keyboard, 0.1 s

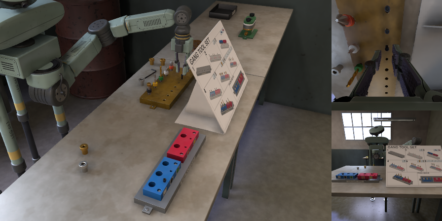R 65 687 1344, 0 100 0, 91 0 -41, 24. Base. Camera 767, -1 56 83, 100 1 0

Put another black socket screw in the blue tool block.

> f1
